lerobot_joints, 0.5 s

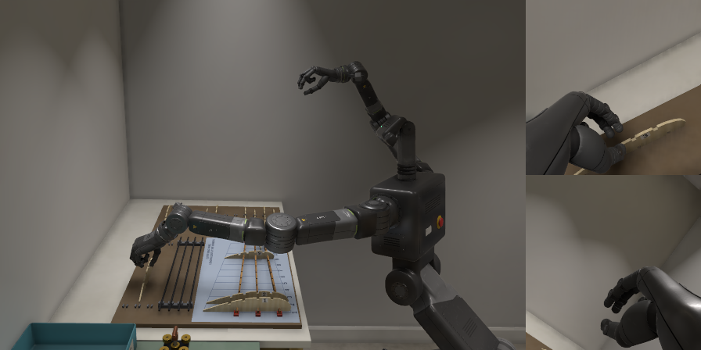R joints 134 20 -56 76 -93 62 -156, 478 45 597, 46 54 -71, 46 54 71, 14, tips 15 32 125, 23 62 125, 7 61 125, -10 40 66, -22 40 59. L joints 94 65 -75 35 83 -53 14, 584 721 81, 20 -12 -97, -74 -67 -6, 14, tips 15 -32 124, 24 -62 125, 6 -61 125, -10 -40 66, -21 -39 59. Torso joints 193. Base. Camera -537 1525 820, 60 -74 -31, -77 -64 4
{"right_j1.pos": 133.6, "right_j2.pos": 20.4, "right_j3.pos": -56.2, "right_j4.pos": 76.3, "right_j5.pos": -92.9, "right_j6.pos": 61.7, "right_j7.pos": -156.1, "right_grip.pos": 15, "right_thumb_x.pos": 14.7, "right_thumb_y.pos": 31.9, "right_thumb_z.pos": 124.6, "right_index_x.pos": 23.3, "right_index_y.pos": 61.6, "right_index_z.pos": 125.2, "right_middle_x.pos": 6.7, "right_middle_y.pos": 60.9, "right_middle_z.pos": 125.1, "right_ring_x.pos": -9.8, "right_ring_y.pos": 40.5, "right_ring_z.pos": 65.7, "right_little_x.pos": -21.5, "right_little_y.pos": 39.6, "right_little_z.pos": 59.1, "left_j1.pos": 94.5, "left_j2.pos": 65.1, "left_j3.pos": -74.8, "left_j4.pos": 34.8, "left_j5.pos": 82.9, "left_j6.pos": -52.7, "left_j7.pos": 14.4, "left_grip.pos": 15, "left_thumb_x.pos": 15.0, "left_thumb_y.pos": -32.3, "left_thumb_z.pos": 124.1, "left_index_x.pos": 23.9, "left_index_y.pos": -61.6, "left_index_z.pos": 125.3, "left_middle_x.pos": 6.4, "left_middle_y.pos": -61.4, "left_middle_z.pos": 125.2, "left_ring_x.pos": -9.7, "left_ring_y.pos": -40.4, "left_ring_z.pos": 66.1, "left_little_x.pos": -21.0, "left_little_y.pos": -38.7, "left_little_z.pos": 59.3, "t1.pos": 192.9, "forward.pos": 0.0, "left.pos": 0.0, "turn_left.pos": 0.0}

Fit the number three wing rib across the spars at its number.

{"right_j1.pos": 133.5, "right_j2.pos": 20.4, "right_j3.pos": -56.2, "right_j4.pos": 76.3, "right_j5.pos": -92.9, "right_j6.pos": 61.7, "right_j7.pos": -156.2, "right_grip.pos": 15, "right_thumb_x.pos": 14.7, "right_thumb_y.pos": 31.9, "right_thumb_z.pos": 123.9, "right_index_x.pos": 23.5, "right_index_y.pos": 62.0, "right_index_z.pos": 125.4, "right_middle_x.pos": 6.7, "right_middle_y.pos": 61.4, "right_middle_z.pos": 125.1, "right_ring_x.pos": -9.9, "right_ring_y.pos": 40.9, "right_ring_z.pos": 65.1, "right_little_x.pos": -21.3, "right_little_y.pos": 39.5, "right_little_z.pos": 58.9, "left_j1.pos": 93.9, "left_j2.pos": 64.9, "left_j3.pos": -74.9, "left_j4.pos": 34.8, "left_j5.pos": 82.8, "left_j6.pos": -51.8, "left_j7.pos": 14.9, "left_grip.pos": 15, "left_thumb_x.pos": 14.5, "left_thumb_y.pos": -32.5, "left_thumb_z.pos": 124.5, "left_index_x.pos": 23.0, "left_index_y.pos": -62.3, "left_index_z.pos": 125.4, "left_middle_x.pos": 6.4, "left_middle_y.pos": -61.4, "left_middle_z.pos": 125.2, "left_ring_x.pos": -9.7, "left_ring_y.pos": -40.4, "left_ring_z.pos": 66.2, "left_little_x.pos": -20.8, "left_little_y.pos": -38.6, "left_little_z.pos": 59.2, "t1.pos": 193.0, "forward.pos": 0.0, "left.pos": -0.1, "turn_left.pos": 0.0}
